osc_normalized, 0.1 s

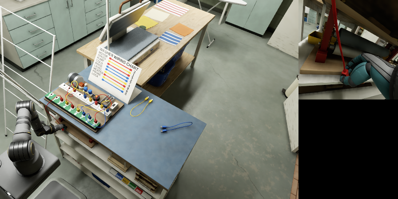R 436 210 674, 37 19 -91, 79 -59 20, 18, tips 13 23 104, 18 53 105, 4 53 106. Base. Camera -134 -741 2156, 62 27 -73, 51 -85 12

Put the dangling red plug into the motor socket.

[0.000, 0.000, 0.000, 0.000, 0.000, 0.000, 1.00, 0.000, 0.000, 0.000, 0.000, -0.010, 0.000, 0.000, -0.012, 0.000, 0.000, 0.000, 0.000]
